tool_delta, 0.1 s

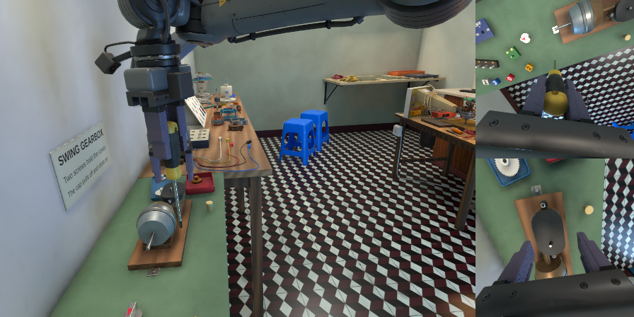R -173 288 667, -1 100 0, 100 1 8, 70. L -114 138 437, 1 100 0, 45 0 89, 30. Base. Camera 409, -2 35 94, 100 4 0

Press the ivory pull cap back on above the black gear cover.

R510537494500500500468 L500500500500500500470 B500500500
